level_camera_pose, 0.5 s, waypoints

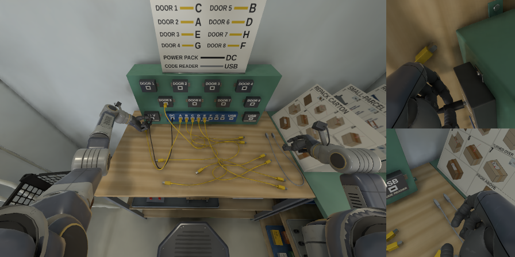R 411 473 335, -43 79 43, 78 9 62, 14, tips 17 26 107, 17 68 108, 7 43 74, -10 40 66, -21 39 60. L -255 569 581, 91 16 38, 17 -98 1, 0, tips 16 -36 105, 18 -57 109, 7 -45 63, -10 -43 56, -22 -42 51. Base. Head 0 48. Camera 647, 0 74 67, 100 0 0
R603618334457579543578509562014t500500500i500500500m500500500r500500500l500500500 L436642395591516538517402501000t500500500i500500500m500500500r500500500l500500500 B500500500 E500500

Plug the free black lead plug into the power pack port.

Rr500499500l501500499 L436641398591516539518402500000t505480488i506521484l501501500
